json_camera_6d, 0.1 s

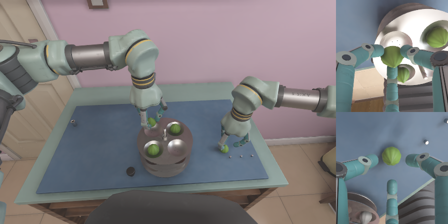R 226 112 618, 0 69 72, 19 71 -68, 46, tips 0 -31 146, 27 16 147, -27 16 147. L -60 28 547, 4 72 70, 93 -28 23, 28, tips 0 22 146, 19 -11 147, -18 -10 146. Base. Camera 598, 0 -69 -72
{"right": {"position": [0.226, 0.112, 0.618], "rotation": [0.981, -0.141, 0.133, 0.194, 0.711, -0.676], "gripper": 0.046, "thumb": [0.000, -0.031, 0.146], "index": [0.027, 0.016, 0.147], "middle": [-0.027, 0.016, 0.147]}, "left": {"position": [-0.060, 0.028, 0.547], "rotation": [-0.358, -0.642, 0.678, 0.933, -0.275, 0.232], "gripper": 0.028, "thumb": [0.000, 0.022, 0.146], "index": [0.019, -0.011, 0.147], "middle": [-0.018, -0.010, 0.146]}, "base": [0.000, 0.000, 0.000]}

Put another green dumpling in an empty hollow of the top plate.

{"right": {"position": [0.226, 0.112, 0.618], "rotation": [0.981, -0.141, 0.133, 0.194, 0.711, -0.676], "gripper": 0.046, "thumb": [0.000, -0.031, 0.147], "index": [0.027, 0.016, 0.147], "middle": [-0.027, 0.016, 0.147]}, "left": {"position": [-0.051, 0.036, 0.545], "rotation": [-0.341, -0.647, 0.682, 0.939, -0.266, 0.218], "gripper": 0.013, "thumb": [0.000, 0.017, 0.145], "index": [0.013, -0.007, 0.144], "middle": [-0.012, -0.007, 0.144]}, "base": [0.000, 0.000, 0.000]}
